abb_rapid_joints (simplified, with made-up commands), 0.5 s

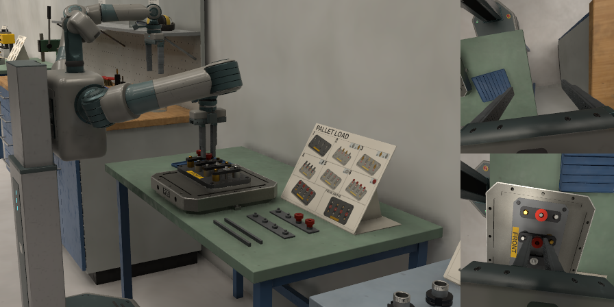R joints 113 46 -110 128 -79 78 -12, 474 -205 150, 0 1 -100, 100 0 0, 28. L joints -22 132 29 89 128 -91 18, 541 469 393, 0 0 -100, 0 100 0, 128. Torso joints 625. Base. Camera -514 -2217 703, 46 86 -24, 88 -47 0
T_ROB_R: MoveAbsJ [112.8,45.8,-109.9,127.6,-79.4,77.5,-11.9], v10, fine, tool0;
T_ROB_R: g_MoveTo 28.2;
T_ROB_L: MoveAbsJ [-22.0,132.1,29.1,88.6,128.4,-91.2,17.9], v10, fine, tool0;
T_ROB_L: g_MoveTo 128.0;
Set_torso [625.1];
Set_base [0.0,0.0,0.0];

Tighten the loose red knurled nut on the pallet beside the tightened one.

T_ROB_R: MoveAbsJ [116.5,44.7,-114.5,127.8,-78.3,74.9,60.2], v40, fine, tool0;
T_ROB_R: g_MoveTo 0.0;
T_ROB_L: MoveAbsJ [-21.9,132.1,29.1,88.7,128.4,-91.2,18.0], v10, fine, tool0;
Set_base [0.0,-0.1,0.0];
